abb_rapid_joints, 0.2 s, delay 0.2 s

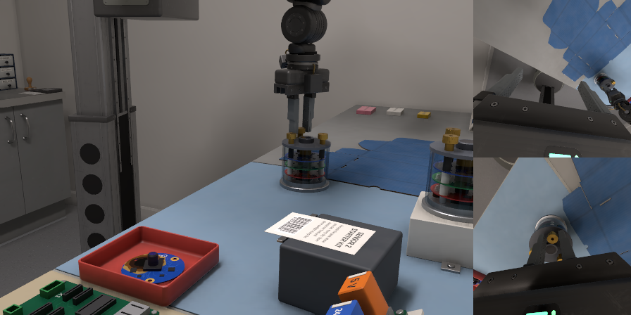R joints 95 38 -127 106 -56 -6 -158, 476 -304 938, 0 0 -100, 73 68 0, 26. L joints 121 -4 -127 57 -76 46 146, 626 90 1248, 0 0 -100, 0 -100 0, 110. Torso joints 864. Base. Camera 515 -1281 1130, -17 95 -26, 98 18 1
T_ROB_R: MoveAbsJ [94.8,37.9,-127.4,106.1,-55.7,-5.5,-157.5], vmax, fine, tool0;
T_ROB_R: g_MoveTo 25.8;
T_ROB_L: MoveAbsJ [120.9,-3.7,-126.6,56.7,-75.9,46.5,145.9], vmax, fine, tool0;
T_ROB_L: g_MoveTo 110.0;
Set_torso [864.3];
Set_base [0.0,0.0,0.0];

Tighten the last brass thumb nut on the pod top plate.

T_ROB_R: MoveAbsJ [93.8,38.4,-125.6,105.8,-57.0,-5.8,-145.0], vmax, fine, tool0;
T_ROB_R: g_MoveTo 13.7;
